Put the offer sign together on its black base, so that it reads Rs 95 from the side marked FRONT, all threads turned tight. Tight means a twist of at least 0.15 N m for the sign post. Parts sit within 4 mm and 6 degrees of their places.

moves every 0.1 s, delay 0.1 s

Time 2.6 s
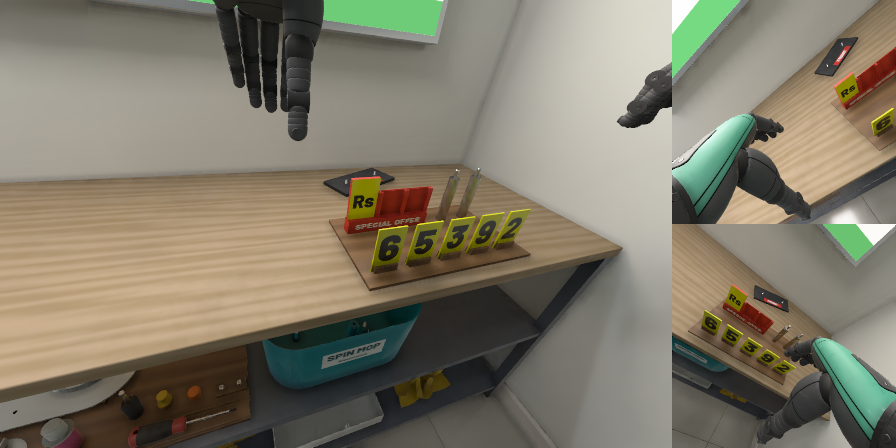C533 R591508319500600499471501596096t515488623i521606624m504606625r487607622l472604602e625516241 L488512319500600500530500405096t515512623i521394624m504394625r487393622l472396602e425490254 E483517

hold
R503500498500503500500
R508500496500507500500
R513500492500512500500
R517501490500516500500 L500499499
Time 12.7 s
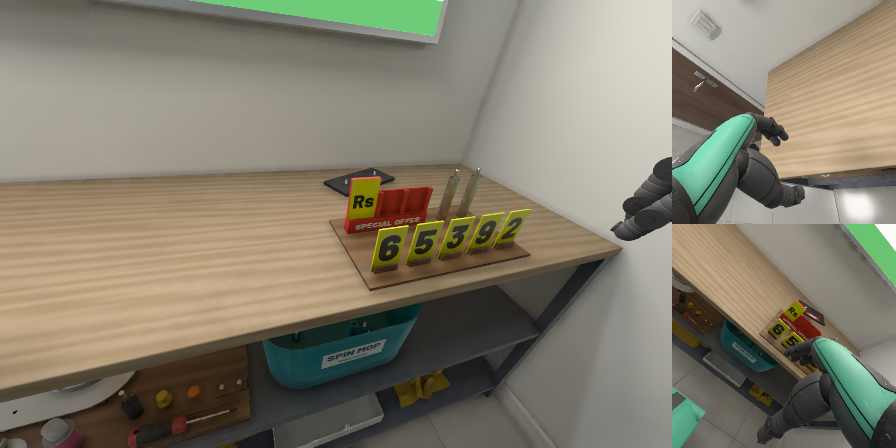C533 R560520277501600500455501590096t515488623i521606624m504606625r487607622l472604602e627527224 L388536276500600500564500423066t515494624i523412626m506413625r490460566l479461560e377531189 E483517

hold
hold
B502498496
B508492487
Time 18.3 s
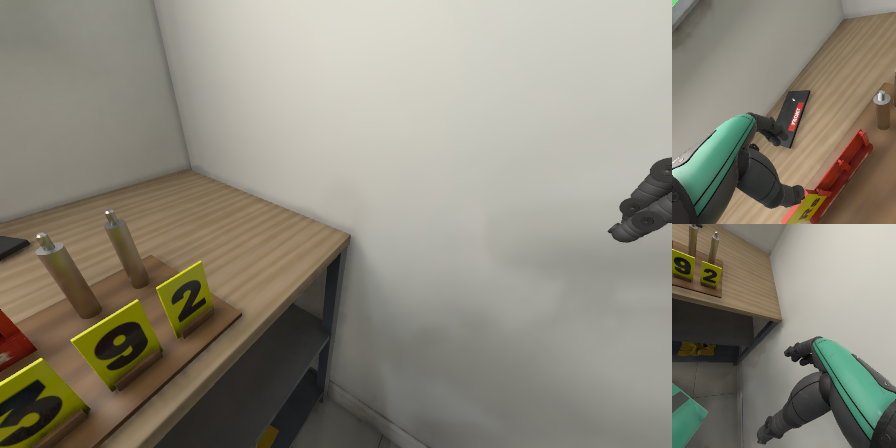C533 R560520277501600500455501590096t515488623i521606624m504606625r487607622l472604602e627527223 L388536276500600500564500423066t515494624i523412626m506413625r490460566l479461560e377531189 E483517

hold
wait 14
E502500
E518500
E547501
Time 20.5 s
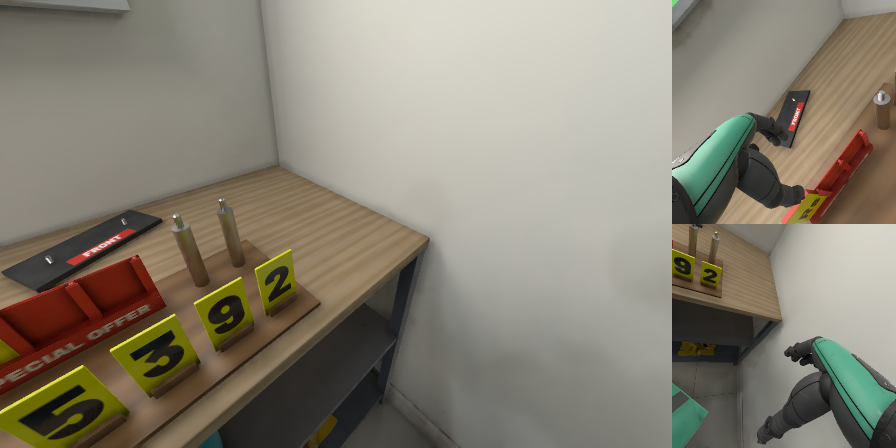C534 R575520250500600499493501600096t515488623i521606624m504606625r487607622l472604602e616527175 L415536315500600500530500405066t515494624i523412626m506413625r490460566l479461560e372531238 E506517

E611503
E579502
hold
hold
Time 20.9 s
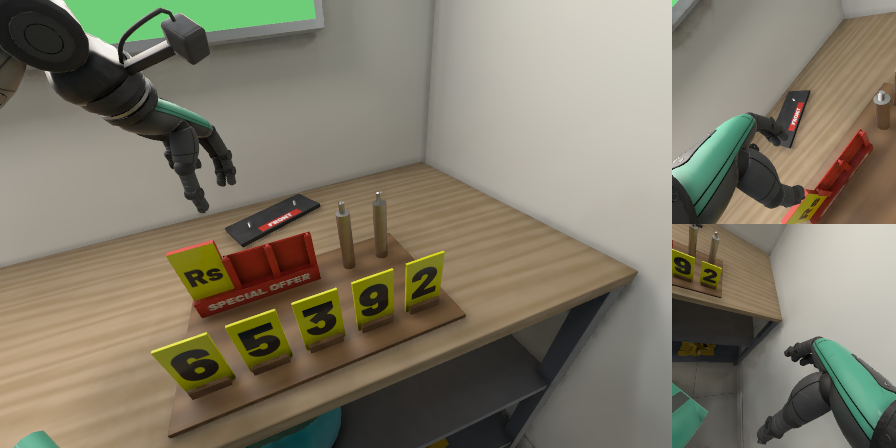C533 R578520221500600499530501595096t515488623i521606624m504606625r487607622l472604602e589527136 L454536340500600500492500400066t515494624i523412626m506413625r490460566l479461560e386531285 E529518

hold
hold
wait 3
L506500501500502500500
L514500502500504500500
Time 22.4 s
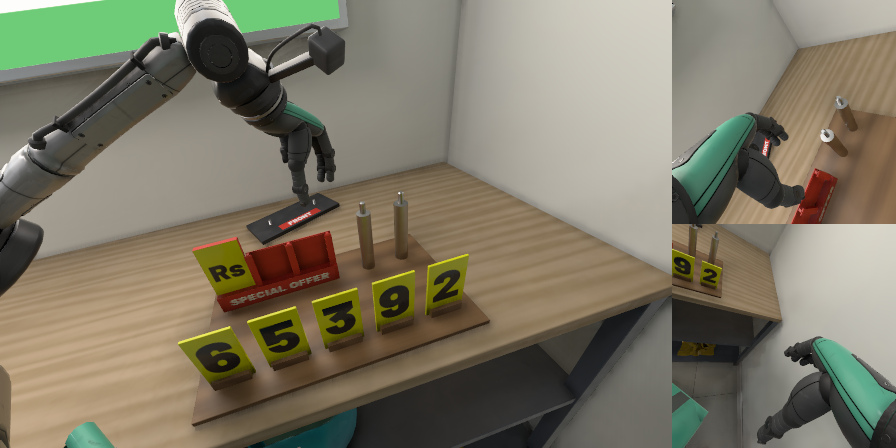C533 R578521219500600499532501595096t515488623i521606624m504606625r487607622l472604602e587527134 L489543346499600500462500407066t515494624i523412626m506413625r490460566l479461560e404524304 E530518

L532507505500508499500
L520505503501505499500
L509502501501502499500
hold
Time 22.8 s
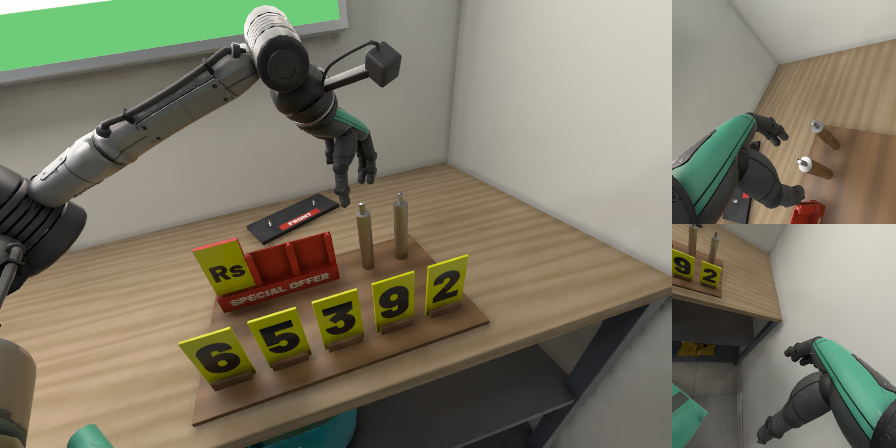C533 R578521219500600499532501595096t515488623i521606624m504606625r487607622l472604602e587527134 L501546348500600500453500412066t515494624i523412626m506413625r490460566l479461560e410522308 E530518

L500499500
hold
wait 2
L500505499t500494500i500505500m500506500
L500512498t500488500i500510500m500511500
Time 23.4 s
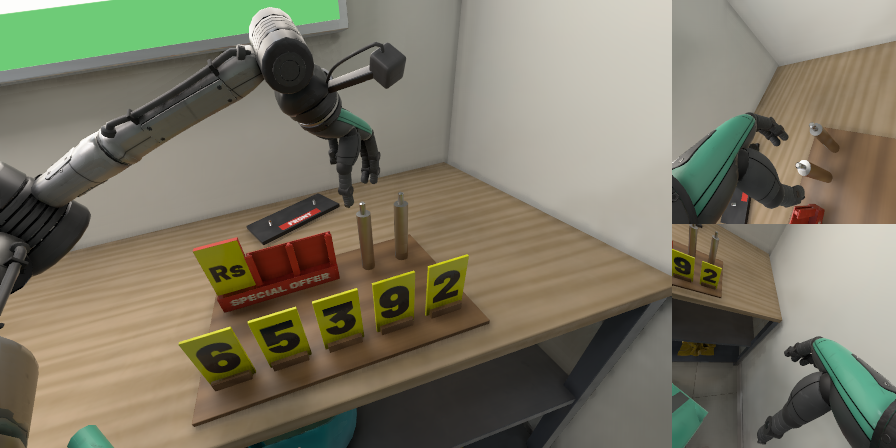C533 R578521219500600499532501595096t515488623i521606624m504606625r487607622l472604602e587527134 L502546348500600500453500412064t515493624i523413626m506414625r490460566l479461560e410523308 E530518

L501521497499500501500t500488500i500511500m500512500
L501527497t500489500i500511500m500512500
L500528498t500490500i500512500m500512500
L499525499t500491500i500513500m500512500
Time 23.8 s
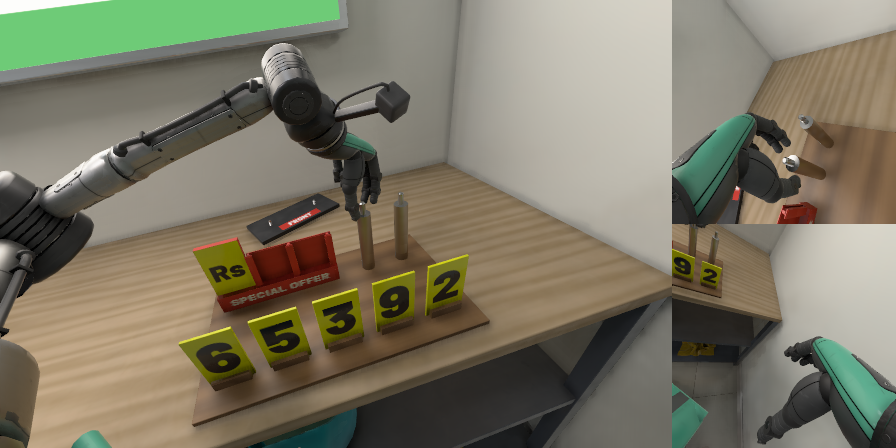C533 R578521219500600499532501595096t515488623i521606624m504606625r487607622l472604602e587527134 L502556347499600499453499412034t515478625i523428626m506430626r490460566l479461560e409526308 E530518

L500519500t500490500i500508500m500505500
L500514500t500496500i500506500m500505500
L500508500t500496500
Lt501489497i499507498m500507498r500500499l500500499
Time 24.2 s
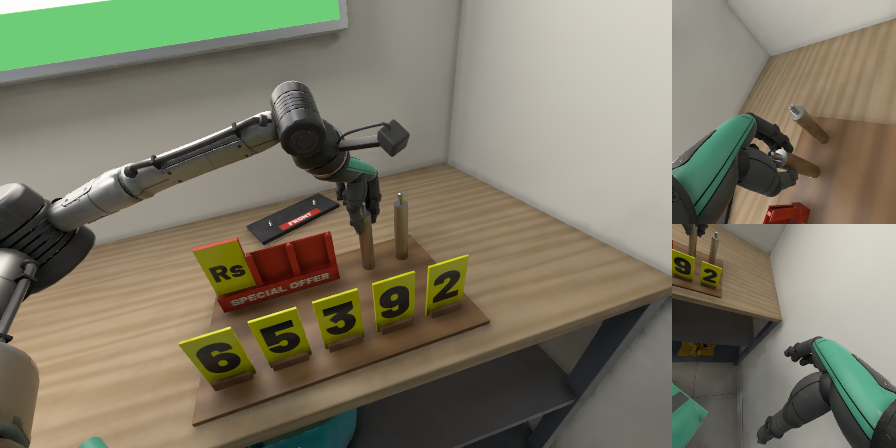C533 R578521219500600499532501595096t515488623i521606624m504606625r487607622l472604602e587527134 L502563347499600499453499412020t515472625i524437626m506437626r490460566l479461560e408528307 E530518

Lt502477491i498512495m500511494r500500497l500500497
Lt503474490i498513495m500512494l501500497
Lt502479492i498511496m500510495r500500497
Lr500500497l501499497
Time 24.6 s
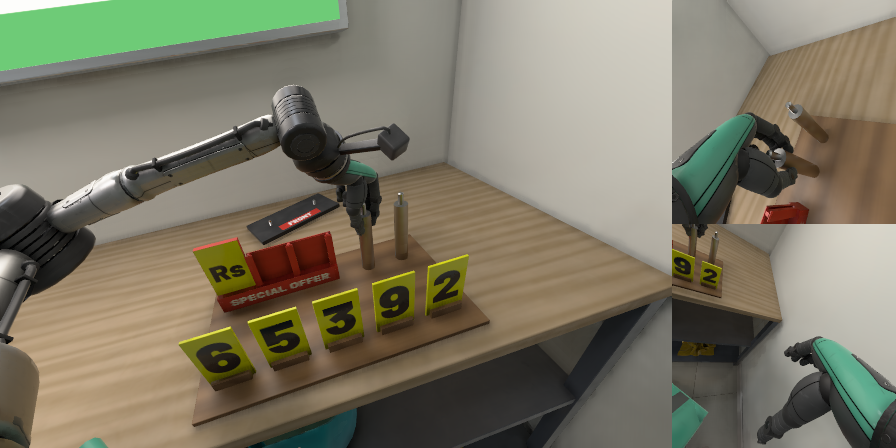C533 R578521219500600499532501595096t515488623i521606624m504606625r487607622l472604602e587527134 L502563347499600499453499412017t515470624i524438625m507438625r490460563l479461557e408528307 E530518

Lm499509496
Lr500500497l500500498
Lr500500497l500500498
hold
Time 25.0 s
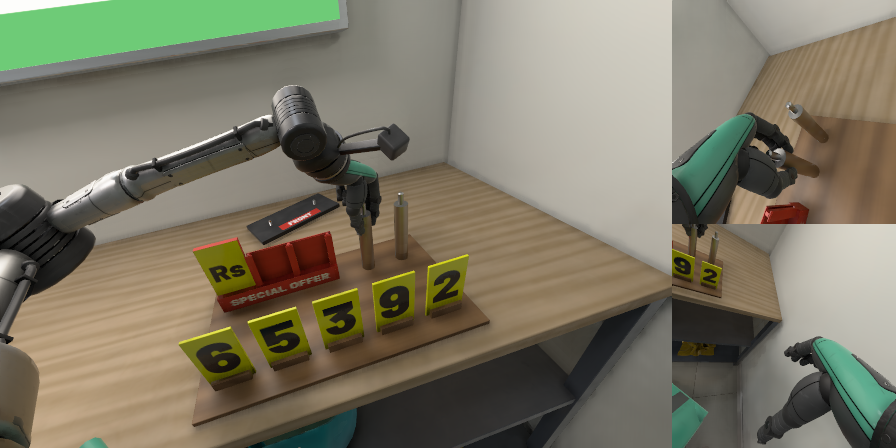C533 R578521219500600499532501595096t515488623i521606624m504606625r487607622l472604602e587527134 L502563347499600499453499412017t515470624i523438625m506438625r491460560l479461554e408528307 E530518

L500498499t502478493m500510496r500499497l500499498
L500492500
L500485500
L498479501t502479493i499511496m500509496r499499499l500499499
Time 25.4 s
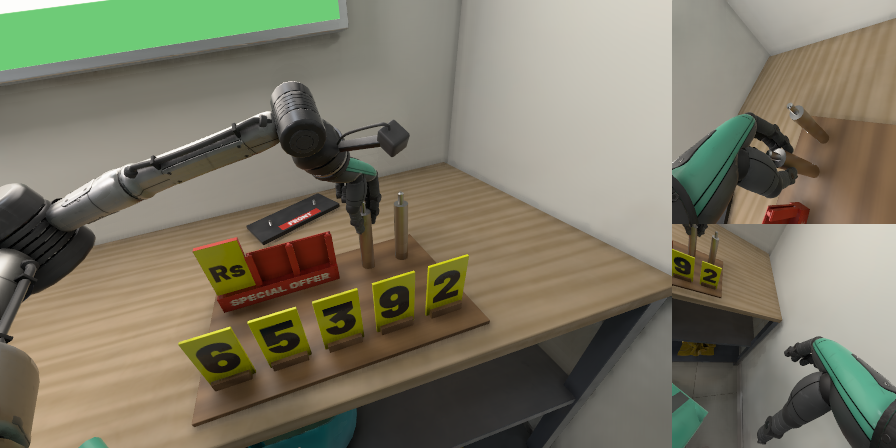C533 R578521219500600499532501595096t515488623i521606624m504606625r487607622l472604602e587527134 L502560347500600499453499412017t515470624i523438625m506438625r491459557l479460552e408527307 E530518

L495478503500498500500t502480493e500491499
L485479511500495500500t501481494i499510497r499499499l500499499
L474482520500491500500t501482494m500508496r500498499
L464487527500488500500
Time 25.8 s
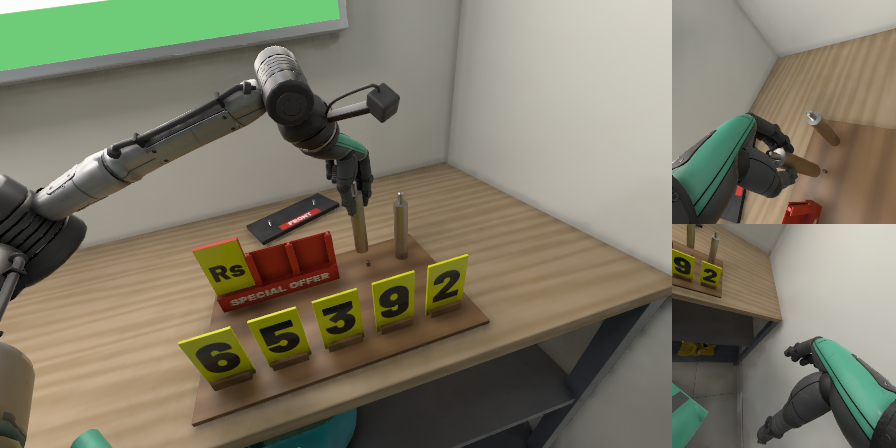C533 R578521219500600499532501595096t515488623i521606624m504606625r487607622l472604602e587527134 L496552351500600499459499409017t515470624i524438625m506438625r490458556l478458551e407525306 E530518

L460491531500486500500
L458494533500486500500
L458496533500486500500
L458497533500486500500
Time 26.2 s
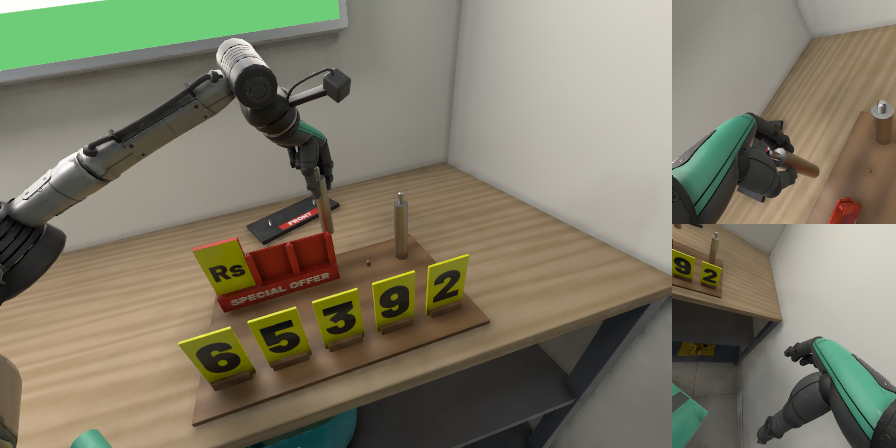C533 R578521219500600499532501595096t515488623i521606624m504606625r487607622l472604602e587527134 L479549364500600499478499402017t515470624i524438625m506438625r490457556l478458551e402527303 E530518

L457499533500485500500e492500495
L457500533500485501500t502481494e495500496
L458500532500485501500e497501498
L458502532500486501500e498501500
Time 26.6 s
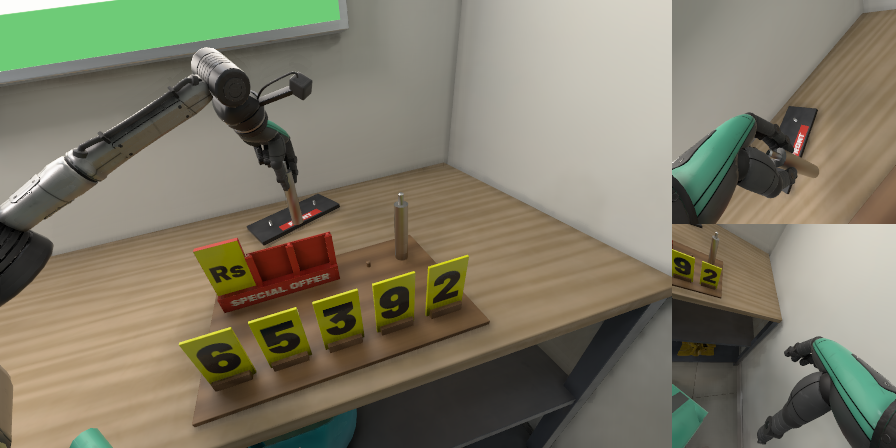C533 R578521219500600499532501595096t515488623i521606624m504606625r487607622l472604602e587527134 L462550378500600498499498400017t515470624i524438625m506438625r490457556l478458551e400528301 E530518

L459503533501486500500
L461506531501486500500
L465508527501487500500
L475508520501491500500
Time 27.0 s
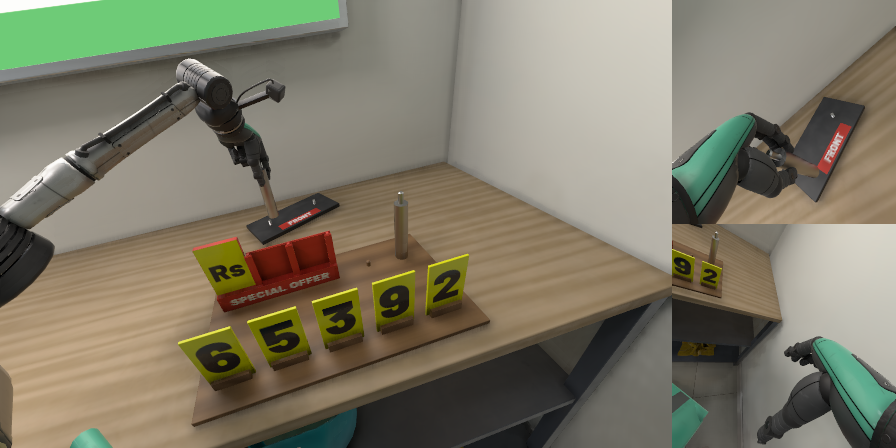C533 R578520219500600499532501595096t515488623i521606624m504606625r487607622l472604602e587527134 L445552390501600498518498402017t515470624i524438625m506438625r490457556l478458551e401528302 E530518

L486508512500495501500
L494504505500498501500
hold
L500499499501500500500
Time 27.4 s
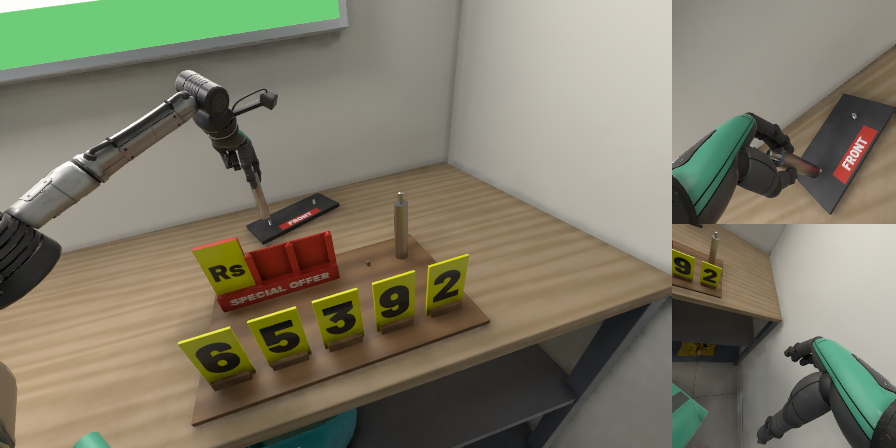C533 R578521219500600499532501595096t515488623i521606624m504606625r487607622l472604602e587527134 L441554394500600498523498403017t515470624i524438625m506438625r490457556l478458551e401529302 E530518

hold
hold
L502500501
L504502502
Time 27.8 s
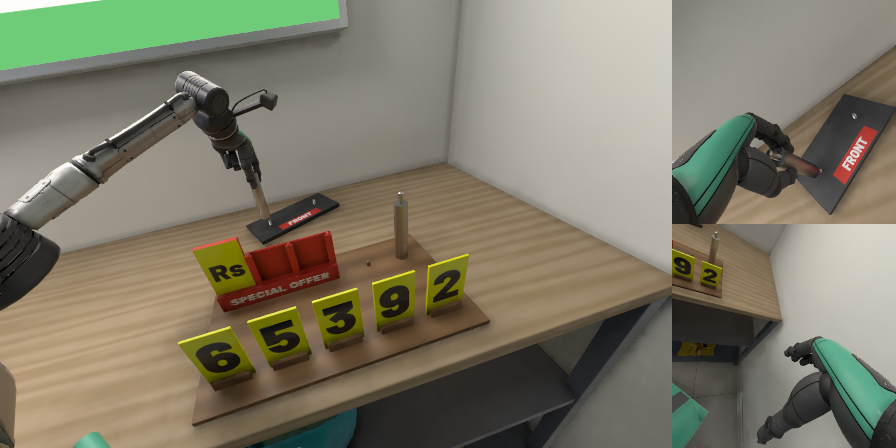C533 R578521219500600499532501595096t515488623i521606624m504606625r487607622l472604602e587527134 L441554394500600499523499403017t515470624i524438625m506438625r490457556l478458551e401529302 E530518

L504503502500500499500
L503503501t503482494
hold
L501500499
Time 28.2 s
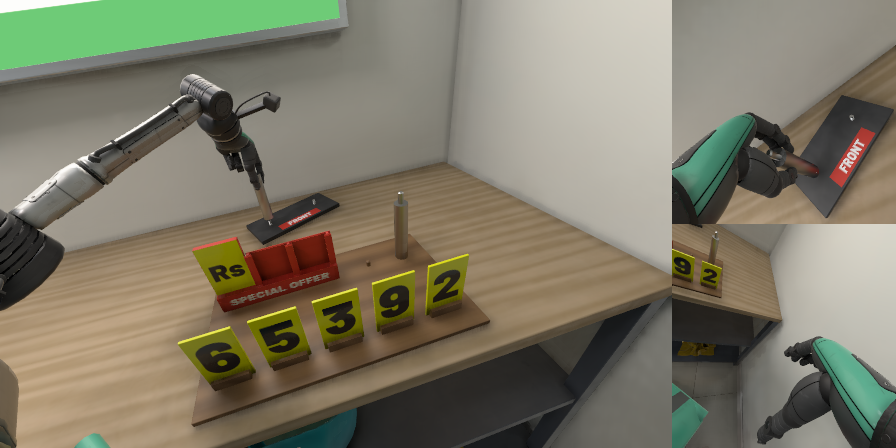C533 R578521219500600499532501595096t515488623i521606624m504606625r487607622l472604602e587527134 L443556394501600499523499403017t516470624i524438625m506438625r490457556l478458551e402529303 E530518

Lt502481493i497511496
hold
L500499500
L500500500500499500500t502479492i498513495m499510496
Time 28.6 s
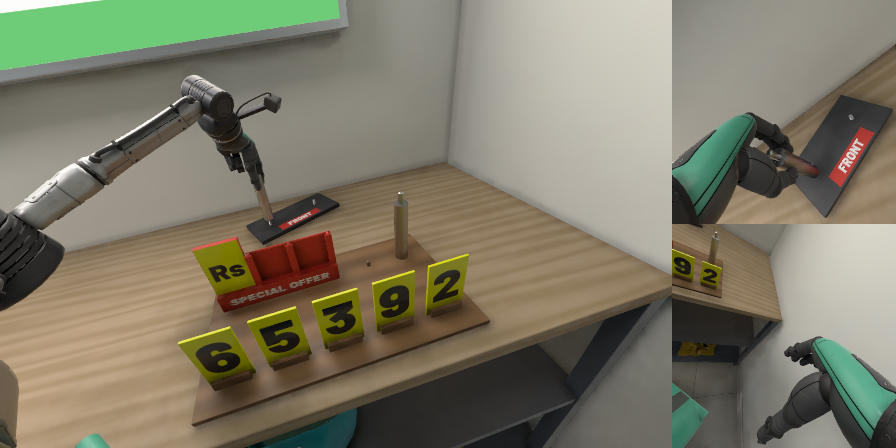C533 R578521219500600499532501595096t515488623i521606624m504606625r487607622l472604602e587527134 L443556394501600499523499403017t516470624i523437625m506438625r490457556l478458551e401529303 E530518

L500501500t502477492
L500503500
L500505500m500510496
L499505500
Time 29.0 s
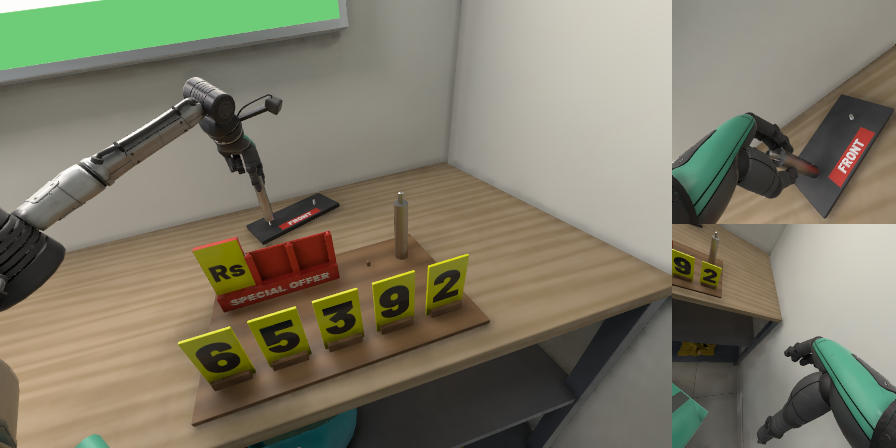C533 R578521219500600499532501595096t515488623i521606624m504606625r487607622l472604602e587527134 L443558394501600499524499403017t516470624i523438625m506438625r490457556l478458551e401529303 E530518

L499505499
L499507499
L499509499
L498509500
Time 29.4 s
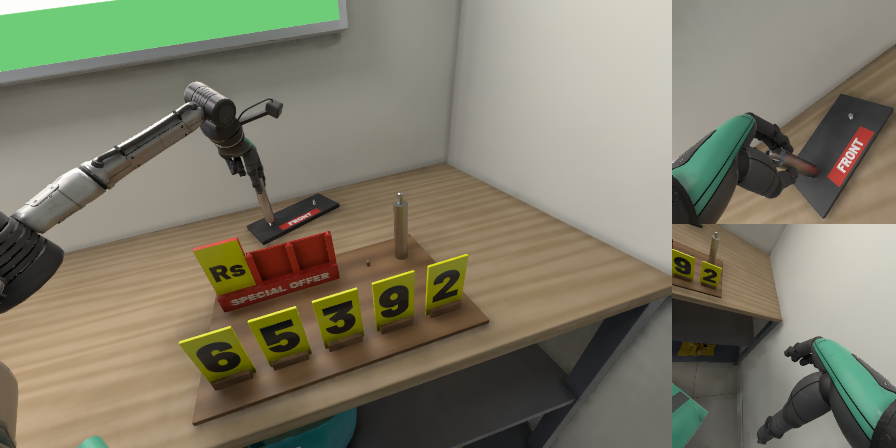C532 R578521219500600499532500595096t515488623i521606624m504606625r487607622l472604602e587527134 L443558395501600500523500403017t516470624i523438625m506438624r490457556l478458551e401530303 E530518

Lt502476491i498513496
L498509501498500501500
hold
hold
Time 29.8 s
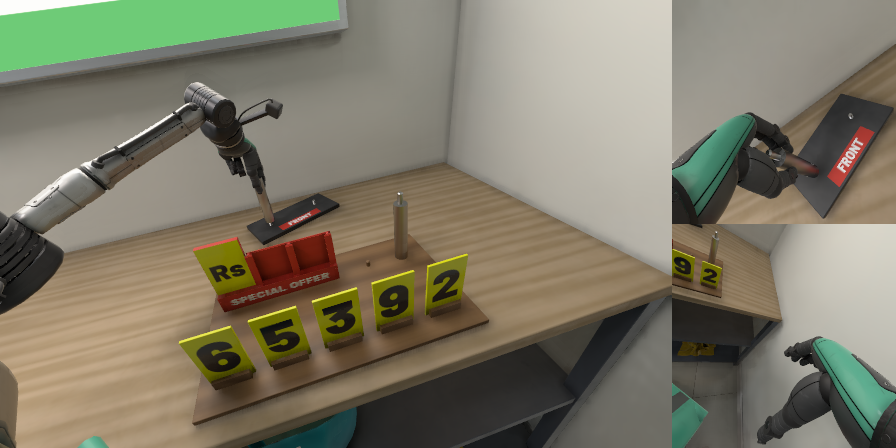C532 R578521219500600499532501595096t515488623i521606624m504606625r487607622l472604602e587527134 L443558395501600499523499403017t516469624i523438625m506438624r490457556l478458551e401530303 E530518

L498503500
L498498500
L498493500
L499489500t501477492
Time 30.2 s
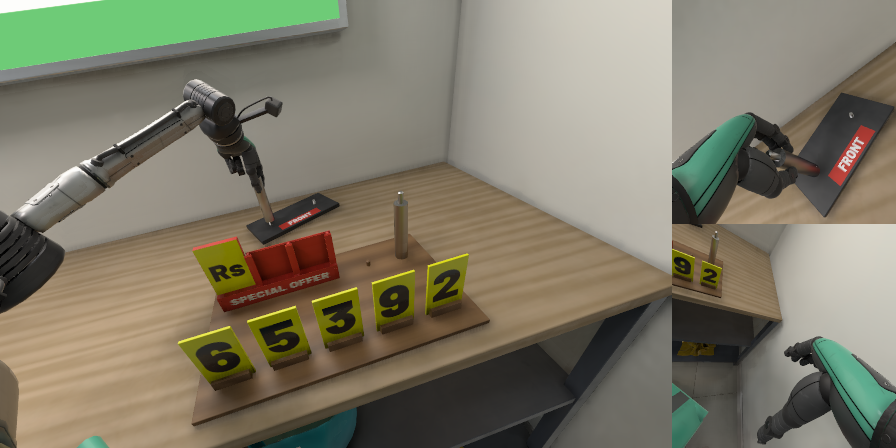C533 R578520219500600499532501595096t515488623i521606624m504606625r487607622l472604602e587527134 L442557394500600498523498403017t516469624i523437625m506438625r490457556l478458551e401529302 E530518

L500490499
Lt501479492m500510496
Lt501480493i498512496m500509496
L500499500
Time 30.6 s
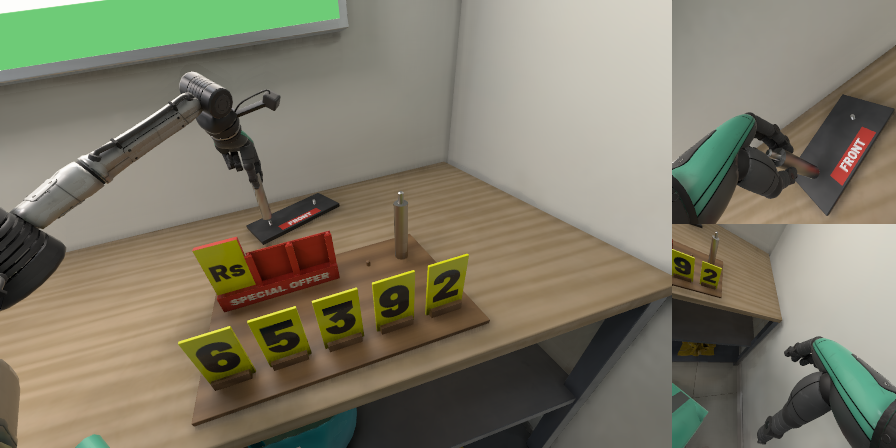C533 R578520219500600499532501595096t515488623i521606624m504606625r487607622l472604602e587527134 L442555394500600498524498403017t516470624i523438625m506438625r490457556l478458551e402529303 E530518

Lt501481494
L501500502m500509497
L501502503
L501503502
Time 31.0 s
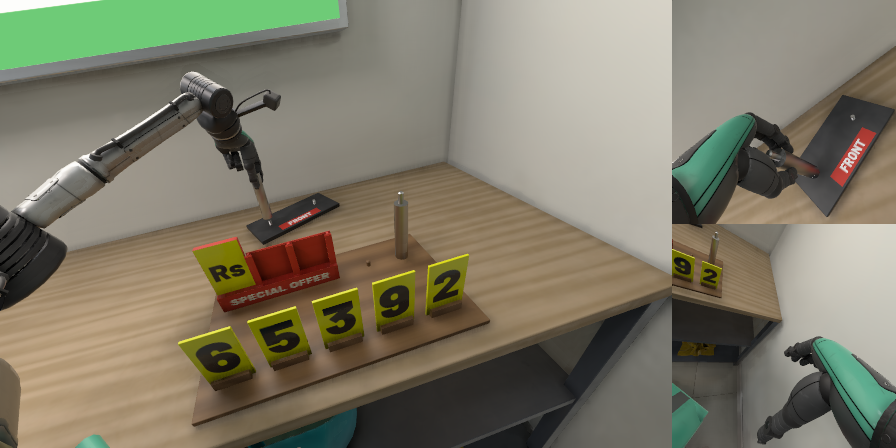C533 R578520219500600499532501595096t515488623i521606624m504606625r487607622l472604602e587527134 L443555395500600498523498403017t515470624i523438625m506438625r490457556l478458551e402529303 E530518

L500501501
Lt501481494i499510497m500508497
hold
Lt501482494
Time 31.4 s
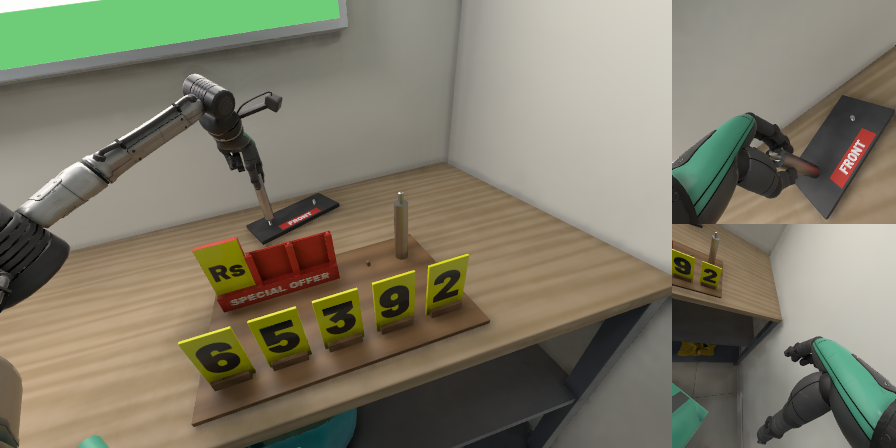C533 R578520219500600499532501595096t515488623i521606624m504606625r487607622l472604602e587527134 L443556395500600498523498403017t515470624i524438625m506438625r490457556l478458551e402529303 E530518

L498500499500500499500
L497501499
L497503499t501483495m499507497
L500505499e497498498
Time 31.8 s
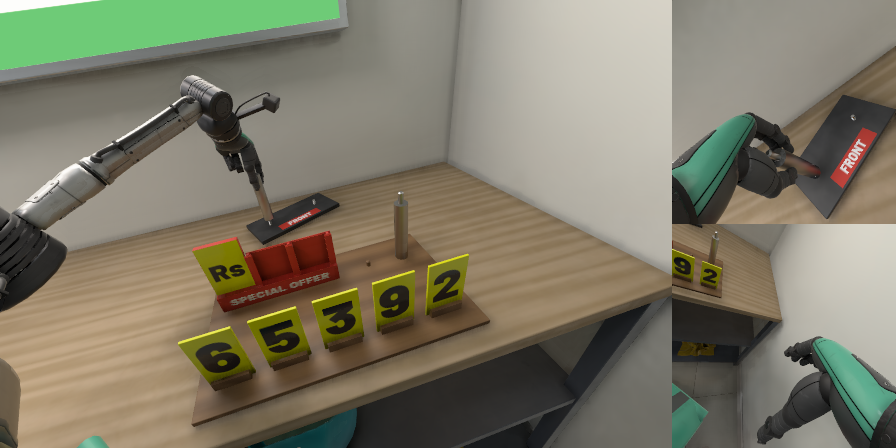C533 R578520219500600499532501595096t515488623i521606624m504606625r487607622l472604602e587527134 L442557395501600498523498403017t515470624i524438625m506438625r490457556l478458551e402529303 E530518

L500506499
L501505500
L501505499
L501505498
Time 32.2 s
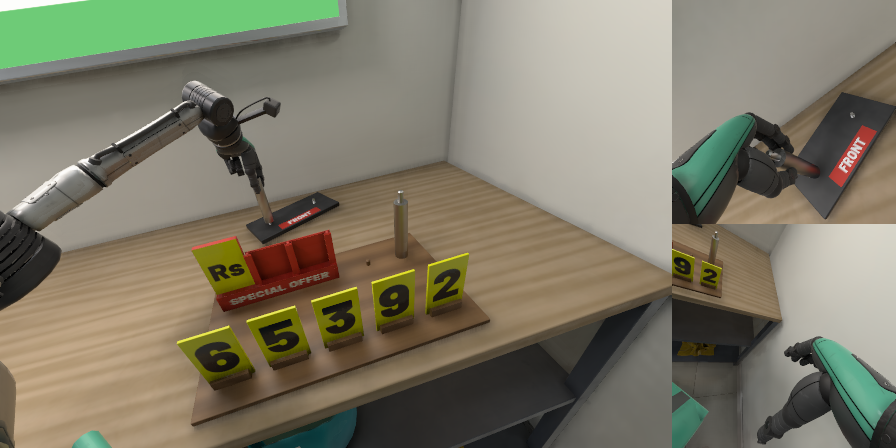C533 R578520219500600499532501595096t515488623i521606624m504606625r487607622l472604602e587527134 L442559394501600498523498403017t515470624i524438625m506438625r490457556l478458551e401529302 E530518

Lt501484495
L500501500
hold
hold
L500501500500523500500
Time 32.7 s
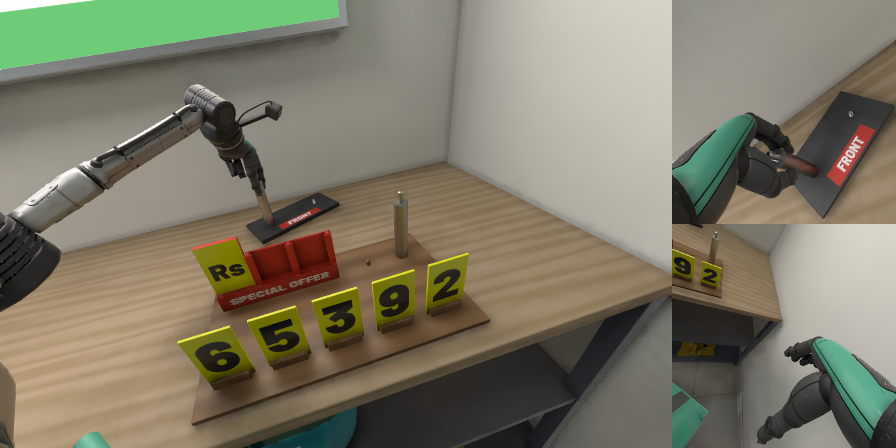C533 R578520219500600499532501595096t515488623i521606624m504606625r487607622l472604602e587527134 L442560394501600498523498403017t515471624i524439625m505439625r490457556l478458551e401529302 E530518

L500501500500545500500
L499501500501555500500
L499501500501556500500t502482494
L499501501501557500500
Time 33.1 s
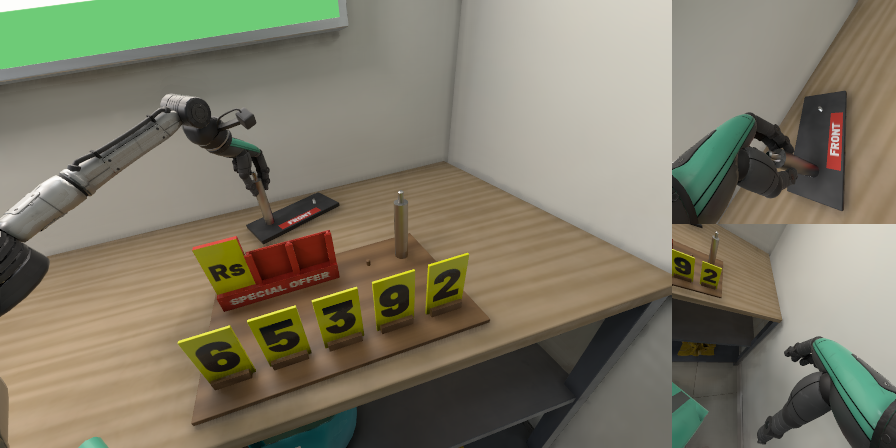C533 R578520219500600499532501595096t515488623i521606624m504606625r487607622l472604602e587527134 L442560394500600497456497410017t515470624i524438625m505438625r490457556l478458551e398531300 E530518

L500502501501556500500e524496519
L500502500501549500500
L500502500500542500500
L501503500500536500500
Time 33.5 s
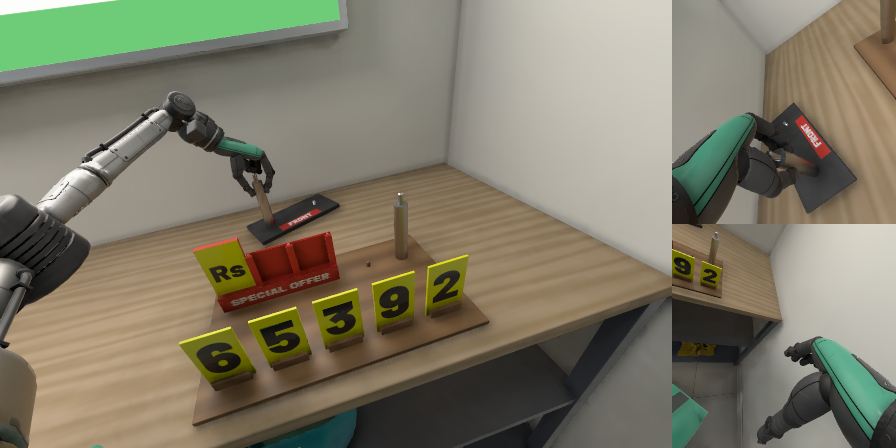C532 R578521219500600499532501595096t515488623i521606624m504606625r487607622l472604602e587527134 L442560395498600499408498460017t516470624i524438625m505438625r490457556l478458551e410530309 E530518

L501503500500524500500
hold
hold
L500502500
